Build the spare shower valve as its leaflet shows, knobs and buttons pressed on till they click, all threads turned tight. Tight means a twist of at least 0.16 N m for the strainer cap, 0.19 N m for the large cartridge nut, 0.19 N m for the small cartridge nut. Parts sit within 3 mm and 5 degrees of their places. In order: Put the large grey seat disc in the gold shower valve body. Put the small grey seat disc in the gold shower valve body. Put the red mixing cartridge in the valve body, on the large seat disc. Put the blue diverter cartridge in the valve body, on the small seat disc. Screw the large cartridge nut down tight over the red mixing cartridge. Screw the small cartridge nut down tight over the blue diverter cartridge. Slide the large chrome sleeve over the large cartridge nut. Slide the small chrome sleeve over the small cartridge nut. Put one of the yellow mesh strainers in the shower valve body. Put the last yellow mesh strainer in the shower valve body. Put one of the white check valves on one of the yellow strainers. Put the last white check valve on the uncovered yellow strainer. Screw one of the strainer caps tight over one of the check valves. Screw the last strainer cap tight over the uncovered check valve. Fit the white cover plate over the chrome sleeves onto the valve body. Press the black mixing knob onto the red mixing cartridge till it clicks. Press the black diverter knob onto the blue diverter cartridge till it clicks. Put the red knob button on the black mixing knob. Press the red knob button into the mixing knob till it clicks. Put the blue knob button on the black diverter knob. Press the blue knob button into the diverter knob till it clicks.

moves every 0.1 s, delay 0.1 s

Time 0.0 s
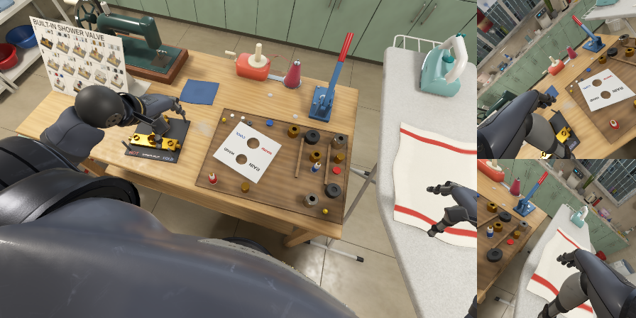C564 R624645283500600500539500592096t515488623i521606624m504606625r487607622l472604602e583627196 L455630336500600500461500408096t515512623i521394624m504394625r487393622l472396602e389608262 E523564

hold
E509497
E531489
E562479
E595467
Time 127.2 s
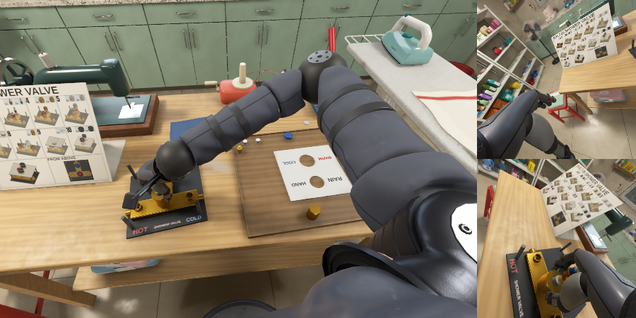C550 R448633329500600499422500563038t515520624i524572625m506573625r490542556l478542551e538562348 L370575227500600500565500424096t515512623i521394624m504394625r487393622l472396602e394584154 E470550

R499500502500552500500e456515488
R499500502500552499500
R499500501500552499500e458514483
R500500501500551499500e458497483
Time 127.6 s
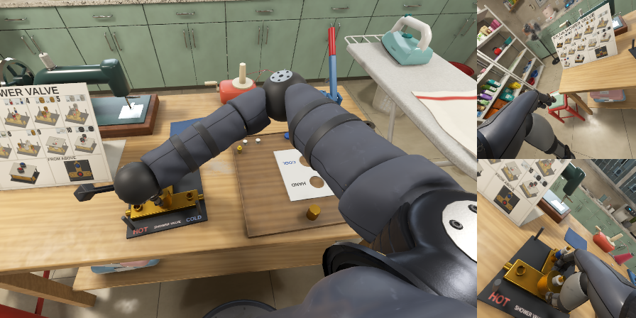C550 R448633329499600500488500599038t514519624i524571625m505572625r490542556l478542551e521569343 L370575227500600500565500424096t515512623i521394624m504394625r487393622l472396602e394584154 E470550

R500500501500551499500t506527493i499489498r500501500e461483484
R500500501500552499500e464480483
R500500501500552499500e468481483
R500500501499547499500
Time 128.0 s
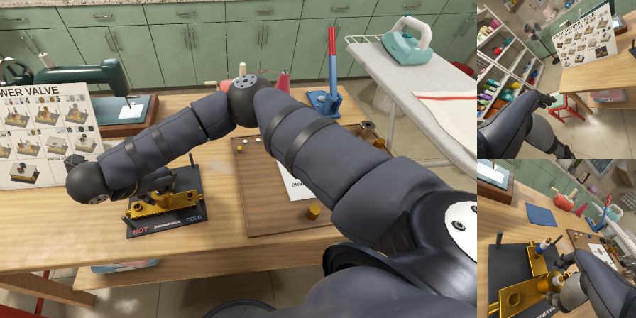C550 R448633329499600500560500580038t514520624i524572625m505573625r490543556l478542551e505565336 L370575227500600500565500424096t515512623i521394624m504394625r487393622l472396602e395584154 E470550

R500500501499528499500
R500500501499510500500i498487497
hold
R500500501
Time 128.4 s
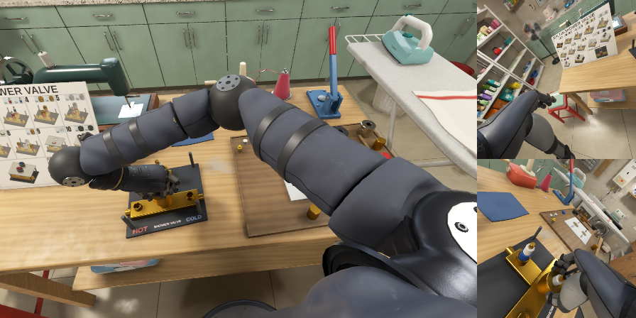C550 R448632329500600501589500547038t514520624i524572625m505573625r490543556l478542551e500564333 L370574227500600500565500424096t515512623i521394624m504394625r487393622l472396602e394584154 E470550

R500500501499499500500t504519496i499491498m500492498
R500499501499494500500t501506499i500497499m500498499
R500499501499487500500t500499500i500501500m500501500e502489502
R500499501500480499500t499498500i500502500m500502500e502480502
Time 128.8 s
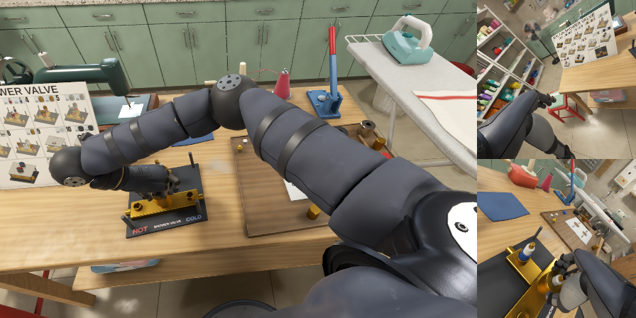C550 R448632329500600501588500548038t514520624i524572625m505573625r490543556l478542551e500563333 L370575227500600500565500424096t515512623i521394624m504394625r487393622l472396602e394584154 E470550

R500499501500473499500t500497500i500503500m500503500
R500500499499462500500t500497500i500505500m500504500
R500500500499453500500t500497500m501503500r500500503l500499501
R501500500500450500500t501498500m501502500r500498506l501498505
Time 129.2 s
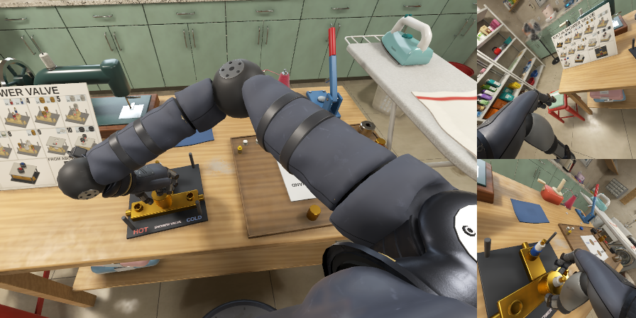C550 R448633330500600500559500581046t514516624i524576625m505577625r490543556l478542551e503557335 L370576227500600500565499424096t515512623i521394624m504394625r487393622l472396602e395585154 E470550

R501500499500450500500t501500500r500499504l501497505
R500500499500449500500r500498505l501499505
R500500500500449500500l500500504e535483513
R500500500500450500500r500498503
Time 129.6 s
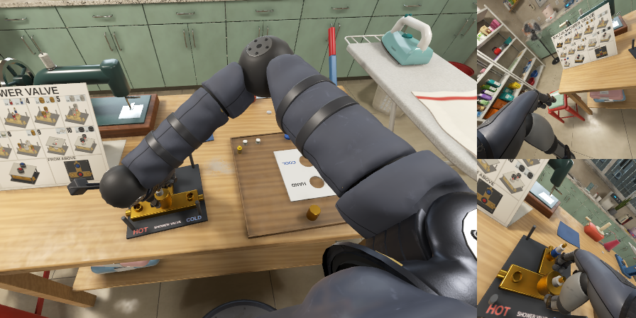C550 R448633329500600500496500600050t515514624i524578625m506579625r490542561l479539555e514551341 L370575227500600500565500424096t515512623i521394624m504394625r487393622l472396602e395584154 E470550

R500499500499450500500r500500502l500500502e539486510
R501499500499450500500r500500502
R501500500499450500500e531483504
R501501500499452500500e515476498
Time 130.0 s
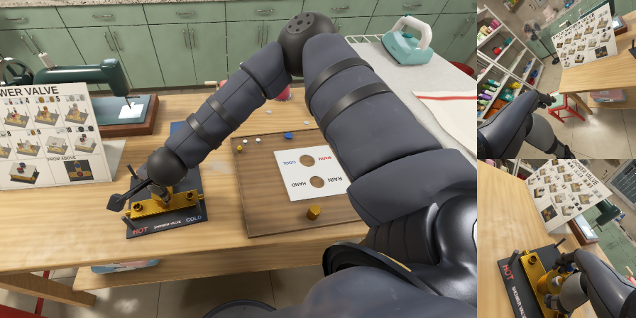C550 R448632329501600500422500562049t515514624i524578625m506579625r490540565l478539559e530544345 L370575227500600500565500424096t515512623i521394624m504394625r487393622l472396602e394584154 E470550

R500500500499456501500
R499499501499466501500
R498498502499478501500
R499499501500486500500e477475485
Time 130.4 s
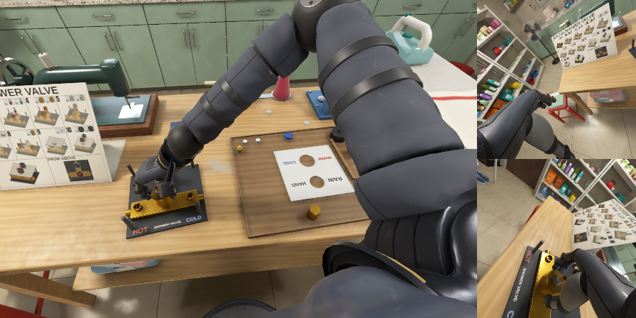C550 R448633328500600500400500502049t515514624i524578625m506579625r490540566l478539559e530531342 L370575227500600500565500424096t515512623i521394624m504394625r487393622l472396602e394584154 E470550

R500499501500492500500
hold
hold
hold
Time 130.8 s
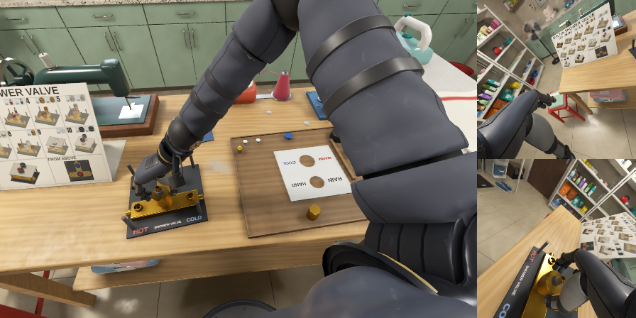C550 R448633329500600500401500488049t515514624i524578625m506579625r490540566l478539559e523524337 L370575227500600500565500424096t515512623i521394624m504394625r487393622l472396602e395584154 E470550

hold
hold
Re504502502
R501500499
R501500500e505504503
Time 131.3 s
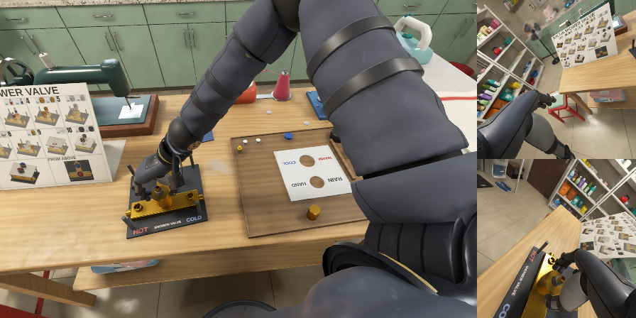C550 R448633329500600500401500489049t515514624i524578625m506579625r490540566l478539559e523524337 L370575227500600500565500424096t515512623i521394624m504394625r487393622l472396602e395584154 E470550

Re503502502
hold
hold
hold
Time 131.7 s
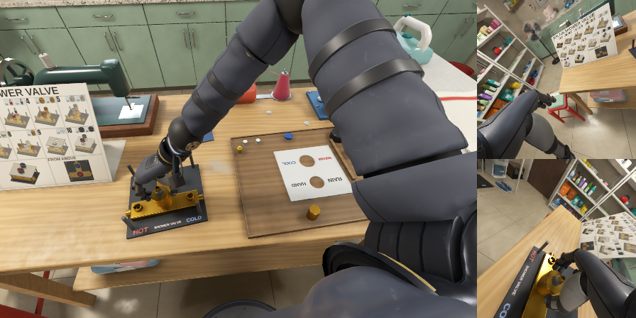C550 R448633329500600500401500488049t515514624i524578625m506579625r490540566l478539559e524525338 L370575227500600500565500424096t515512623i521394624m504394625r487393622l472396602e395584154 E470550

Re507507505
Re520520513
Re525529516
R501500500e526532515
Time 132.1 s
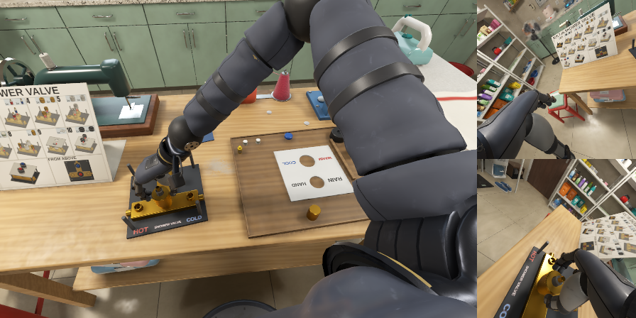C550 R448633329500600500401500489049t515514624i524578625m506579625r490540566l478539559e529529341 L370575227500600500565500424096t515512623i521394624m504394625r487393622l472396602e395584154 E470550

Re525534513
Re522535510
Re521536508
Re518536505
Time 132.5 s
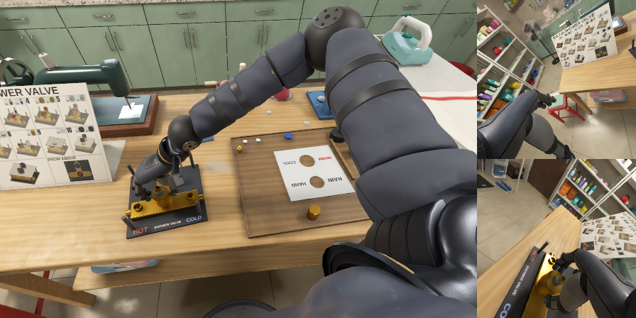C550 R448633329500600500401500489049t515514624i524578625m506579625r490540566l478539559e539543347 L370575227500600500565500424096t515512623i521394624m504394625r487393622l472396602e395584154 E470550

Re516537503
Re515538501 Le500500501
Re513536499
Re511536497
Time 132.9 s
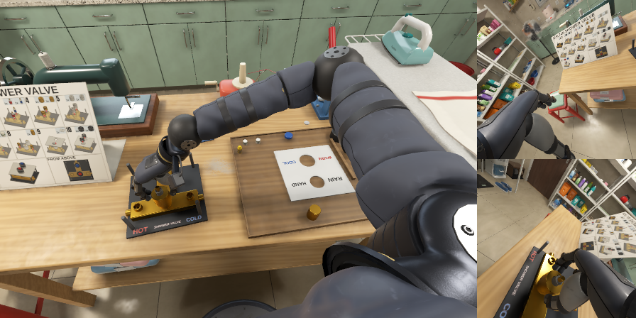C550 R448632329500600500401500489049t515514624i524578625m506579625r490540566l478539559e547559348 L370575227500600500565500424096t515512623i521394624m504394625r487393622l472396602e394585154 E470550

Re508537495
Re506525496
hold
hold
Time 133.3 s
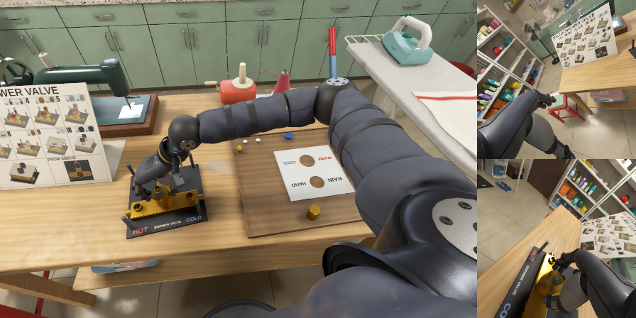C550 R448633329500600500401500489049t515514624i524578625m506579625r490540566l478539559e550573346 L370575227500600500565500424096t515512623i521394624m504394625r487393622l472396602e394585154 E470550

R500500500500502500500t500504500i500497500m500496500
R499501500500504500500t500505500i500495500m500495500
R499501500500504500500t500505500i500495500m500495500
R499500500500503500500t500504500i500495500m500495500
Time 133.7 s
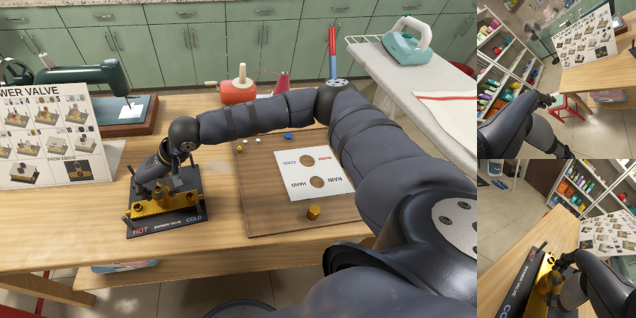C550 R448633329500600500400500492042t515518624i524575625m506575625r490540566l478539559e550574346 L370575227500600500565500424096t515512623i521394624m504394625r487393622l472396602e394585154 E470550

R500500500500504500500t500499500i499499500m500495500
R500500500500507500500t500505499i499498499m500498499
R500500500500515500500t501516497i499493499m500494498r500500498l501500498
R501501500500525500500t503526494i499488498m500490496r500500497
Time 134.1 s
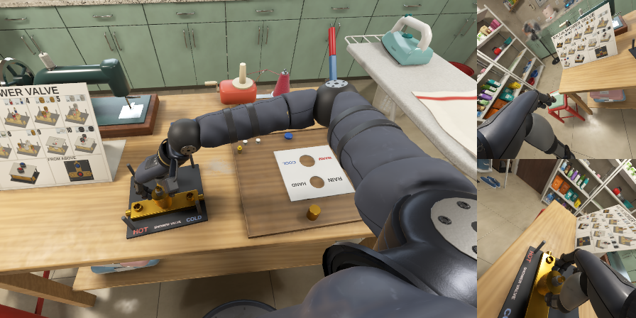C550 R448633329500600500400500502041t514518624i524573625m506573625r490540566l478539559e550574346 L370575227500600500565500424096t515512623i521394624m504394625r487393622l472396602e394585154 E470550

R500500500500535500500t504527493i499487497m500489496r500500497l501500497
R499500500500543499500t504527493i498486497m499487496r500500497
R499500500500546500500r500500497l501500498
R499500500501547500500r500500497l500500498
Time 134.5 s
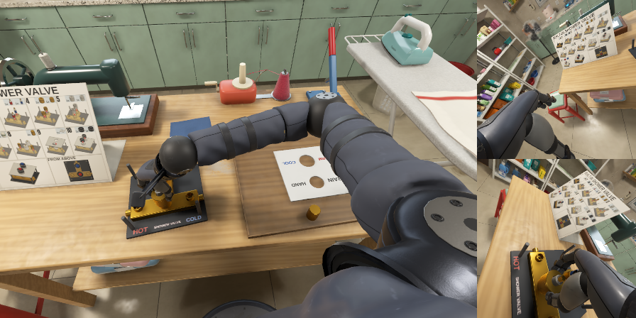C550 R448633329501600499411501546038t514520624i524572625m506572625r490540562l479539556e546580345 L370575227500600500565500424096t515512623i521394624m504394625r487393622l472396602e394585154 E470550

R499500500501547499500r500500497l500500498e460516490
R499500500501547499500
R499500500501547499500r500501497l500501498e457514485
R499500500500547499500e456501487
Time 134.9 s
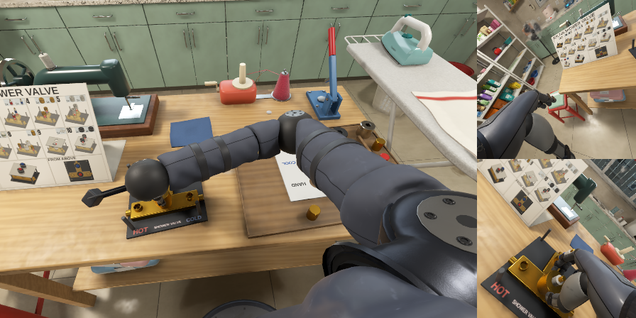C550 R448633329500600500471500596038t514519624i524572625m505572625r490540559l479539554e531588340 L370575227500600500565500424096t515512623i521394624m504394625r487393622l472396602e394585154 E470550

R499500500500547499500e457481493
R499500500501547499500r500501499l500501499e457461497
R500500501501547499500e460455496
R500500501500544499500e468464493
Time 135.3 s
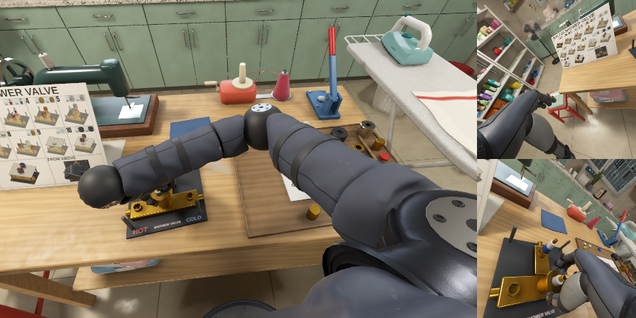C550 R448633329500600500539500592038t513519624i524572625m505572625r490541557l478541552e514581337 L370575227500600500565500424096t515512623i521394624m504394625r487393622l472396602e394585154 E470550

R499499501500528499500t505527493r499501499l500501499e482481494
hold
R500500501499502500500
hold
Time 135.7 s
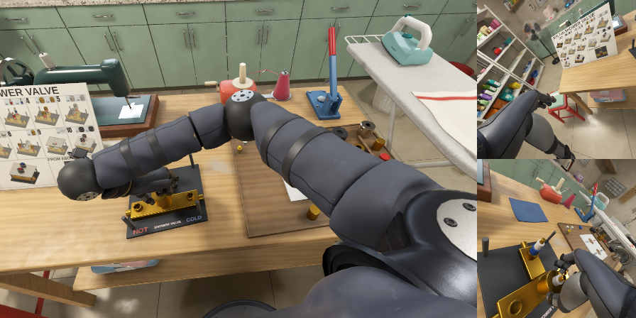C550 R448633329500600501567499574038t513520624i524572625m505572625r490542556l478542551e505572335 L370575227500600500565500424096t515512623i521394624m504394625r487393622l472396602e394585154 E470550

R499500501500499500500t504520496i499490498m501491497r500501500
R499499501500494500500t501507499i500497499m500497499e499488502
R500498501499488500500t500499500i500501500m500501500r500499500e502480505
R500498501499480499500t500498500i500502500m500502500r500499500
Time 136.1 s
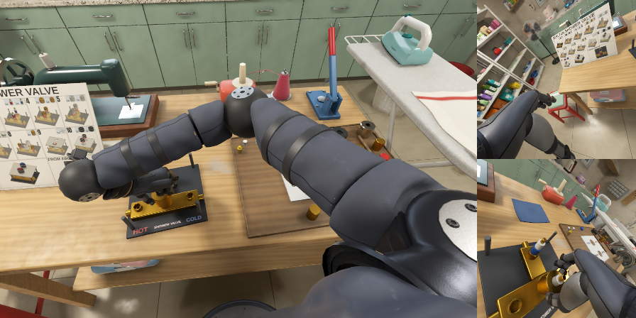C550 R448633329500600501563499577039t514519624i524573625m505573625r490543556l478542551e505571335 L370575227500600500565500424096t515512623i521394624m504394625r487393622l472396602e394585154 E470550

R500499500499473499500t499497500i500503500m500503500e510484508
R500500500499463500500t499497500i500505500m500504500
R500500500499455500500t500497500m500504500r500499502l501498503
R501499500500451500500t501499500m501503500r500499506l500499504
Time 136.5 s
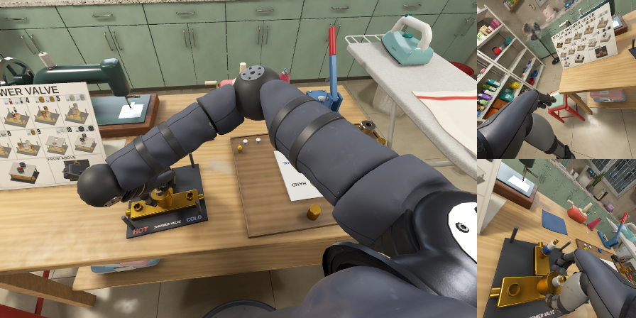C550 R448632329500600500530500595046t513515624i524576625m505576626r490542556l478542551e510563339 L370575227500600500565500424096t515512623i521394624m504394625r487393622l472396602e394584154 E470550

R501499500500450500500r500499505l501498505
R500500499499450500500t501500500l500499502
R500500499499450501500r500500502l500500502e541485511
R501500500499450501500r500500502l500500502
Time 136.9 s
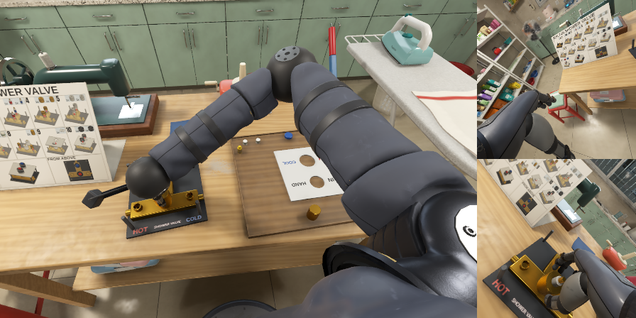C550 R448633329501600500449501586050t514514624i524578625m506579626r490540562l478540556e525557345 L370575227500600500565500424096t515512623i521394624m504394625r487393622l472396602e394585154 E470550

R501500500499450500500r500500502
R501501500499452500500r500500502l500500502e525482502
R500500500499455501500r500500502l501500502
R499499501499465501500r500500502
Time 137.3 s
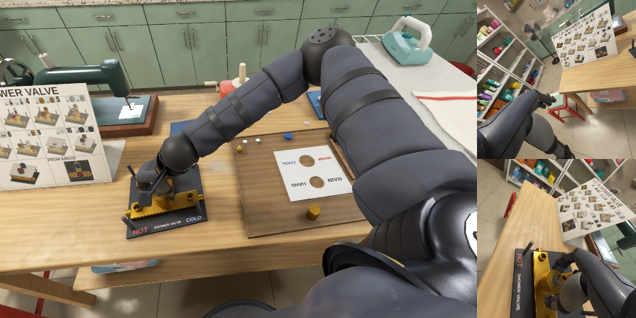C550 R448633329502600500404501529050t514514624i524578625m506579626r490540564l478540558e539550347 L370575227500600500565500424096t515512623i521394624m504394625r487393622l472396602e394585154 E470550

R499498501499476501500e492472495
R500499501499482500500t501501500l500499501
R500499501500483500500e489484495
R499500501500484500500e503507502
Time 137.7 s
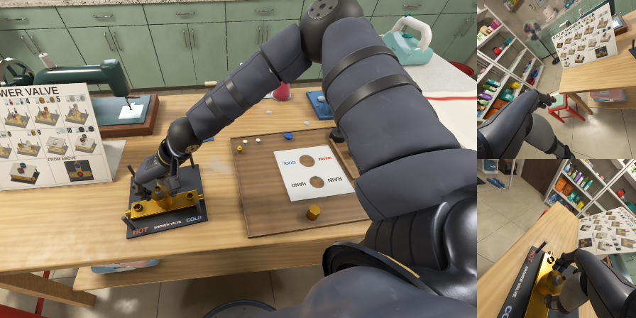C550 R448633329501600500400501492049t515515624i524578625m506579626r490540566l479539560e536539345 L370575227500600500565500424096t515512623i521394624m504394625r487393622l472396602e394585154 E470550

R499501501500483500500
R501501500499478500500e520547509
R501500500499472500500e517557507
R501500501500469501500e508555501
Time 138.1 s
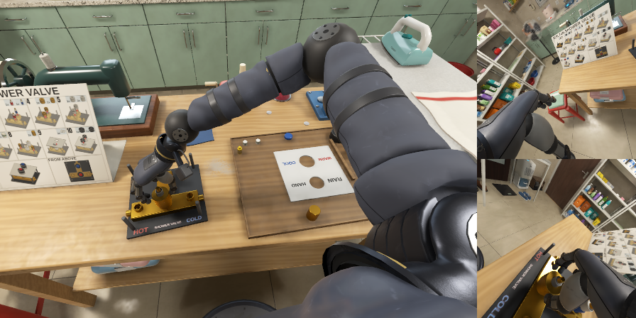C550 R448633329501600500407501463049t515515624i524578625m506579626r490540566l478539560e540549347 L370576227500600500565500424096t515512623i521394624m504394625r487393622l472396602e395585154 E470550

R500500500500463501500
R501500500500456500500
R500500500500451500500
R500500500500449500500
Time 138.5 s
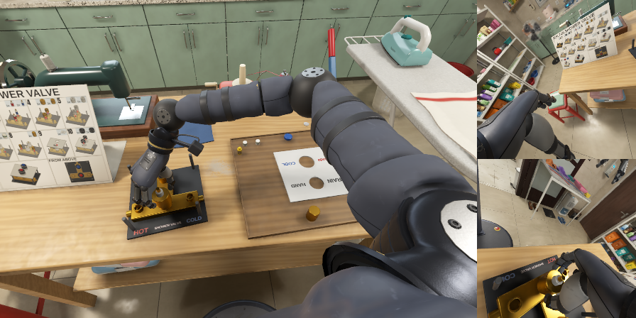C550 R448634329500600500444500417049t515515624i524578625m506579626r490540566l478539560e537568347 L370576227500600500565500424096t515512623i521394624m504394625r487393622l472396602e395585154 E470550

R500500500500449500500
R500500500501449500500e450496486
R500499500501462499500
R499499501501483499500
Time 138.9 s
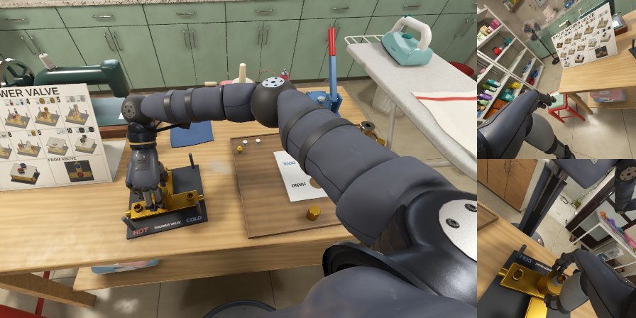C550 R449633329500600499514499401049t515515624i524578625m506579626r490540566l478539560e519570342 L370576227500600500565500424096t515512623i521394624m504394625r487393622l472396602e395585154 E470550

hold
R501500501
Rt500501500i500499500m500499500
R500500500501501500500t500505500i500495500m500495500
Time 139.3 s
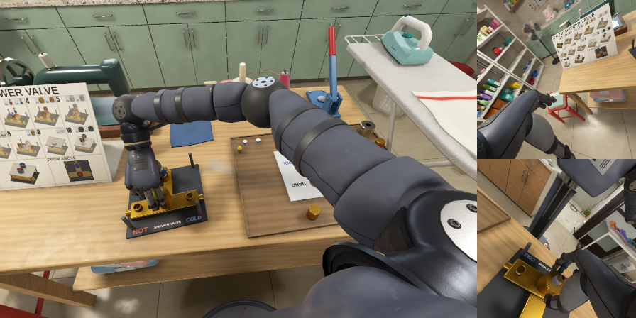C550 R448633329500600500522499402049t515515624i524578625m506579626r490540566l478539560e514569340 L370575227500600500565500424096t515512623i521394624m504394625r487393622l472396602e394585154 E470550

R500501500501503500500
R501501501500504500500t500505500i500495500m500494500
R501501501500503500500t500499500i499500500m500494500
R501501501500504500500t500505499i499497499m500497499l501500499
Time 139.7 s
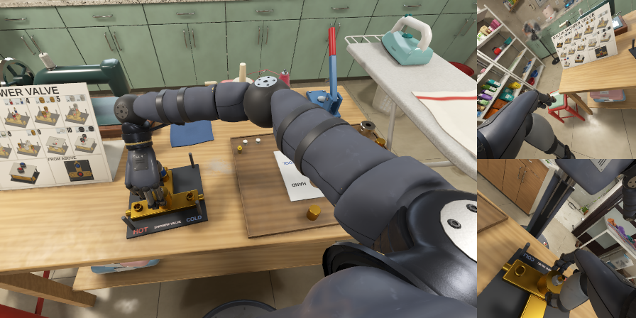C550 R449633329500600500518500402041t515519625i524574626m506575626r490540566l478539560e515569341 L370575227500600500565500424096t515512623i521394624m504394625r487393622l472396602e394585154 E470550

R500500501500506500500t501515497i499492498m500493497r500500498l501500498
R500500501500512500500t502525494i499488498m500489496r500500497l501500497
R500500500500521500500t503525494i499488498m500487496r500500497
R500500500500532500500t503525494i498486498m500486496r500500497l501500497e530499510
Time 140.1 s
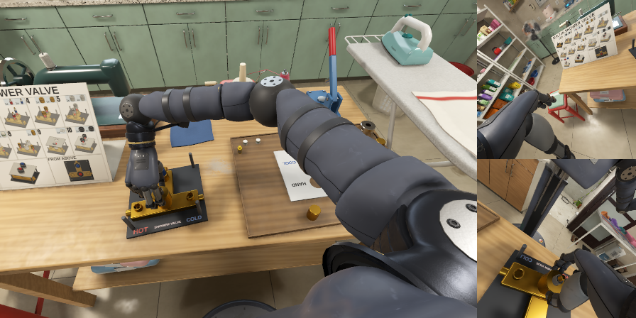C550 R449633329501600500503500400038t515521624i524573625m506574625r490540564l479539558e518570342 L370575227500600500565500424096t515512623i521394624m504394625r487393622l472396602e395585154 E470550

R500500500500542500500r500500497
R500500500501548501500i498487497r500500497l500500498
R500501500501551501500t503525493m499487496r500500497l500500498e544489509
R500501501500547501500
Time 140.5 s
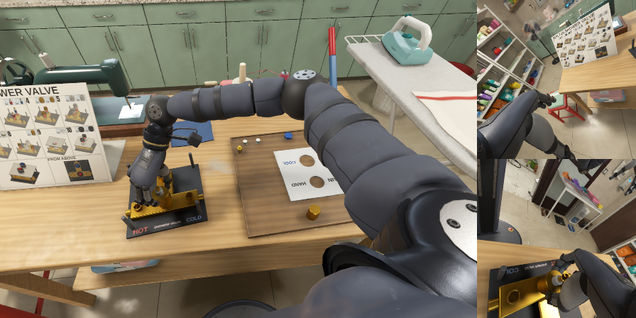C550 R448633329501600501451501413038t515520624i524573626m506573625r490540561l479539555e533569346 L370575227500600500565500424096t515512623i521394624m504394625r487393622l472396602e394585154 E470550

R500500501500539501500r500501498l500501498e523474504
R500501501500535501500
R499501501500532500500
R499500501500528500500t501525493r500501498l500501499e495470499
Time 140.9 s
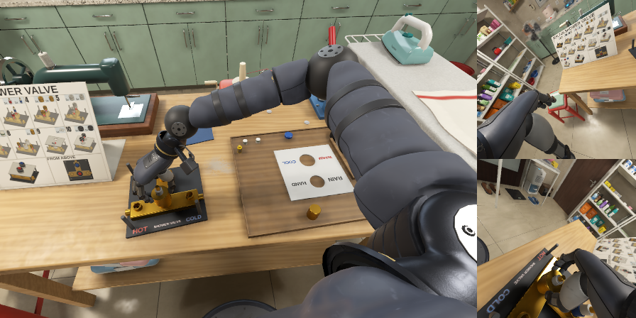C550 R448632329500600500407500463038t516521624i524573625m506573625r490541558l479540553e544558348 L370574227500600500565500424096t515512623i521394624m504394625r487393622l472396602e394584155 E470550

R500501500500525500500
R500501500500524500500
R500501500500527500500r499502499l500501499
R500501501500533500500
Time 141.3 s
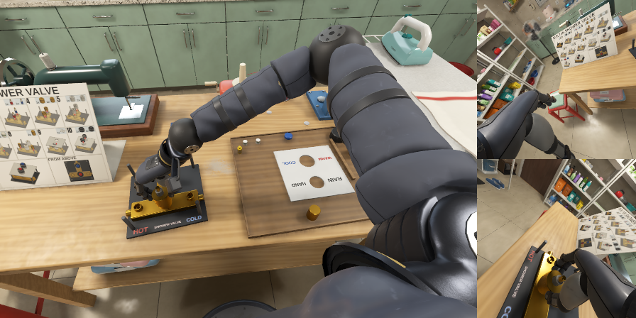C550 R448633329500600500400500500038t515520624i524573625m505573625r490541556l478541552e543550348 L370575227500600500565500424096t515512623i521394624m504394625r487393622l472396602e395585154 E470550

R500500501501537500500e495521501
R499501501501543500500
R499501501501548500500e473520497
R499500502500550500500
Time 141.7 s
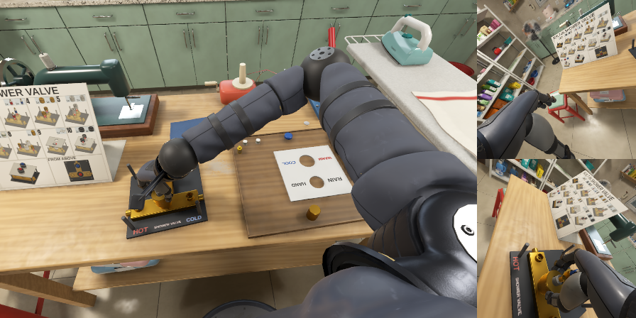C550 R448633329500600500417500556038t515520624i524572625m505573625r490543556l478542551e540559348 L370575227500600500565500424096t515512623i521394624m504394625r487393622l472396602e394585154 E470550

R499501502500551500500e458515491
R500500502501551500500
R500500502501551499500
R500501502500551499500e460519483
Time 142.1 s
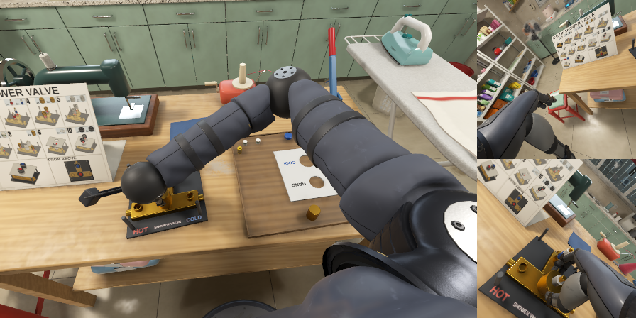C550 R448633329499600500468499595038t515519624i524572625m505572625r490543556l478542551e525566345 L370575227500600500565500424096t515512623i521394624m504394625r487393622l472396602e394585154 E470550

R500501501500551499500e459500483
R501501501500551499500e461482484
R501500501501549499500e465478484
R501500501500534499500
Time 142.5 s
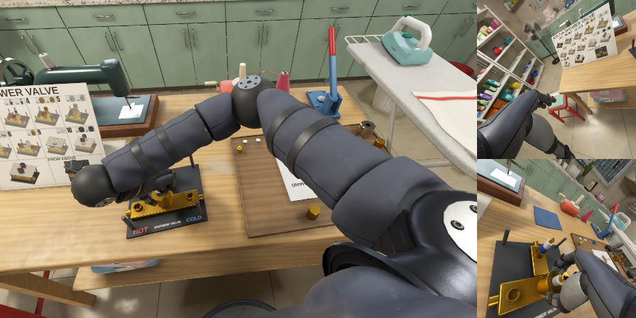C550 R448633329500600500542500591038t514519624i524571625m505572625r490543556l478542551e508567338 L370575227500600500565500424096t515512623i521394624m504394625r487393622l472396602e394585154 E470550

R500500501500514499500
hold
R501500501
Rt504523495i499491498m501491497
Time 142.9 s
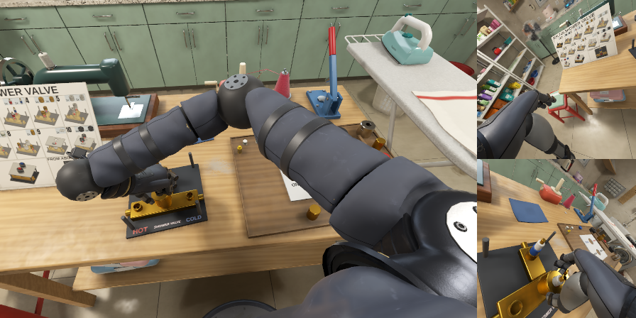C550 R448633329500600502567499574038t513519624i524571625m505572625r490543556l478542551e503564335 L370575227500600500565500424096t515512623i521394624m504394625r487393622l472396602e394584154 E470550

R501500501499496500500t502510499i499496499m500496499e500493501
R501499501499490500500t500499500i500501500m499500500e504491503
R500499501499482500500t499498500i500502500m500502500
R500500500499475499500t499498500i500503500m500503500
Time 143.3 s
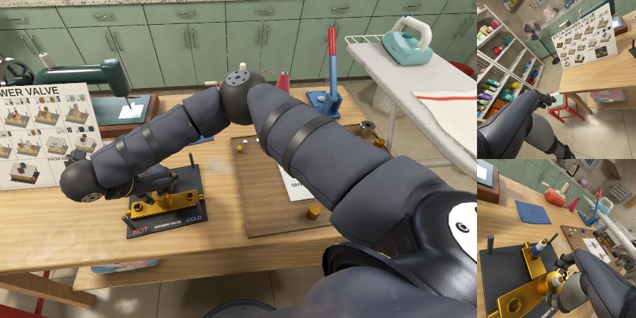C550 R448633330500600501559499580041t514517624i524572625m505573625r490543556l478542551e504563336 L370576227500600500565500424096t515512623i521394624m504394625r487393622l472396602e394585154 E470550

R501500500500465499500t499497500i500504500m500504500
R500499500500455500500t500497500i500504500m500504500r500499504l500499503e523481513
R501500499499450500500t501499500i500503500m501503500
R501500499499448500500i500502500r500498507l501498506e535480514
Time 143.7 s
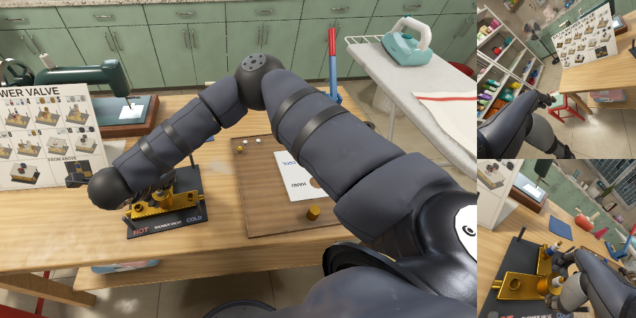C550 R448633330500600501506499600049t514514624i524577625m505578625r490542558l478541553e511558340 L370576227500600500565500424096t515512623i521394624m504394625r487393622l472396602e395585154 E470550

R501500500500448500500t501501500r500500504l501500503
R500499500500449500500r500501503l500500503e539484511
R500499499499449500500r500500502l500500502
R501500499499448500500e534484505
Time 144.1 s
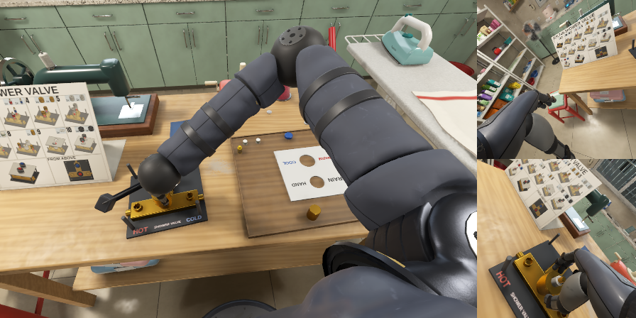C550 R448633329501600501434499575049t515514624i524578625m506579625r490542563l478540557e526550345 L370575227500600500565500424096t515512623i521394624m504394625r487393622l472396602e394585154 E470550

R501501500499450500500
R500500500498453500500r500499501l501500501e506469495
R499499501499464500500
R498498502499480501500r500499501
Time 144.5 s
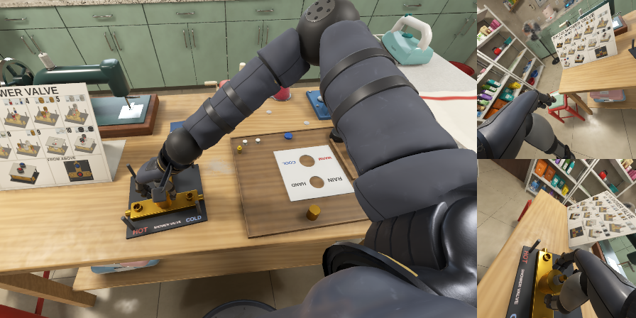C550 R449634328501600501402501519049t515515624i524578625m506579625r490541565l478540559e535540345 L370575227500600500565500424096t515512623i521394624m504394625r487393622l472396602e394585154 E470550

R499499501499490501500r500500501l500499501
R500500500499493500500
R500500501500493500500
R500499501500493500500e491489494
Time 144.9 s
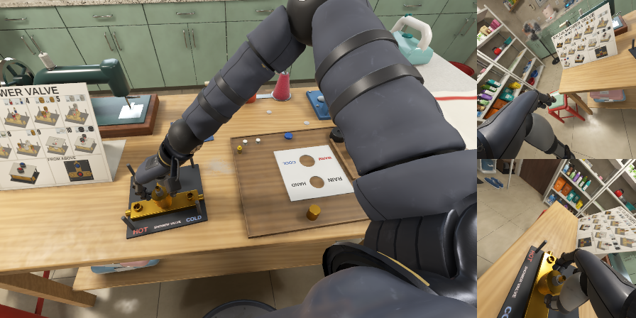C550 R448633329500600500400500495049t515515624i524578625m506579625r490540566l478539560e529530342 L370575227500600500565500424096t515512623i521394624m504394625r487393622l472396602e394585154 E470550

R500499500500493500500e499498499
R500500500500493500500e506509505
R499501499500493500500
R501500500500493500500
